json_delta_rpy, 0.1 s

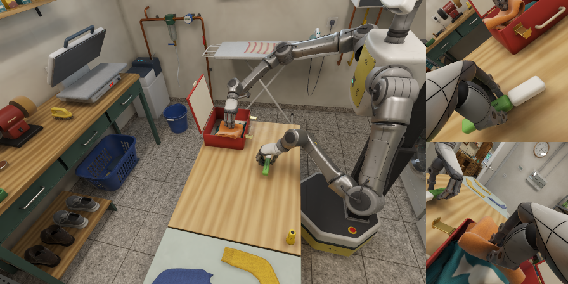R 698 81 119, 3 39 -92, -4 92 38, 7, tips 15 31 135, 26 54 136, 6 55 138, -11 53 132. L 477 244 44, 1 -4 -100, -100 5 -1, 25, tips 15 -30 135, 24 -71 136, 6 -71 135, -12 -71 131. Base. Camera 438 1062 934, 27 -69 -67, -96 -28 -10

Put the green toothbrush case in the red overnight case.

{"right": {"position": {"x": 0.0, "y": -8.0, "z": -8.6}, "rotation": {"roll": 0.7, "pitch": 0.2, "yaw": 0.2}, "grip": 0.00}, "left": {"grip": 0.10, "thumb": {"thumb_x": 0.0, "thumb_y": 1.1, "thumb_z": 0.0}}}
